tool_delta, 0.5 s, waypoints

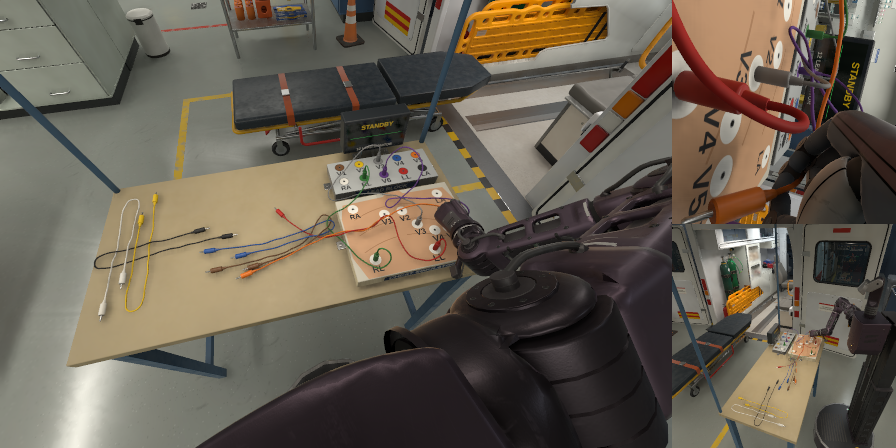R 299 570 394, 58 59 57, -68 -3 73, 0, tips 14 30 90, 17 38 90, 5 38 52, -9 36 47, -18 35 43. Base. Head -28 57. Camera 1495, 0 84 54, 100 0 0

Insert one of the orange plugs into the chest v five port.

R469510433500512493500t501505498i501495496m500500500r500499500l501499501 B500500500 E500500
